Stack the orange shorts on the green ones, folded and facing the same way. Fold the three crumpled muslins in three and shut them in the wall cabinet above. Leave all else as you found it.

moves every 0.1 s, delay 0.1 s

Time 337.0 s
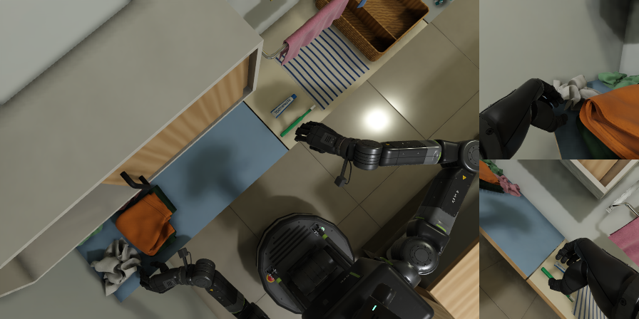C583 R559755298478597513417474549043t515518625i521575626m504576626r487577622l472579609e669724282 L422784191434571525568544558022t515472624i521435625m504435625r487434622l473432609e516799140

L491500503e494497503
L490500503e493498504
L492499502
hold
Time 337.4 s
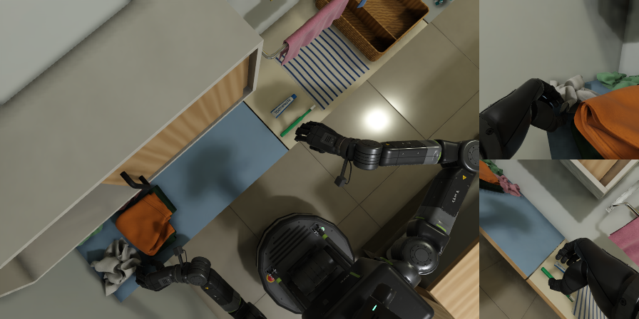C583 R559755299478597513417474549043t515518625i521575626m504576626r487577622l472579609e669724282 L419784193434571525569544558022t515472624i521435625m504435625r487434622l473432609e513798141

hold
hold
L499499499t500499500i500501500m500501500r500503500l500504500
L498499498t501494499i500503500r500505500l500505500
L498499498t500498500i500501500m500502500r500503500l500502500
